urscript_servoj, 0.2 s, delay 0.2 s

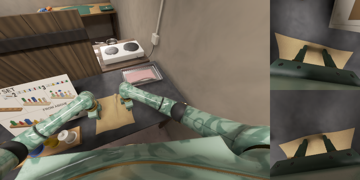R joints 42 2 -64 76 70 -111 -7, 409 15 14, 0 1 -100, -97 -22 0, 52. L joints 25 39 -49 106 75 -108 1, 367 222 14, 0 0 -100, 99 16 0, 52. Torso joints 382. Base. Head -6 55. Camera 123 -7 627, 57 -6 -82, -10 -99 0
servoj([0.7250, 0.0416, -1.1177, 1.3273, 1.2156, -1.9349, -0.1292]) # right
rq_move(134) # right
servoj([0.4397, 0.6838, -0.8570, 1.8496, 1.3106, -1.8856, 0.0192]) # left
rq_move(134) # left
set_torso([0.382])
set_base([0.000, 0.000, 0.0000])
set_head([-0.1010, 0.9644])

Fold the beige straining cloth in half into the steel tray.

servoj([0.7107, 0.0616, -1.1132, 1.3572, 1.2167, -1.9533, -0.0794]) # right
rq_move(133) # right
servoj([0.4285, 0.6931, -0.8540, 1.8584, 1.3055, -1.8779, 0.0333]) # left
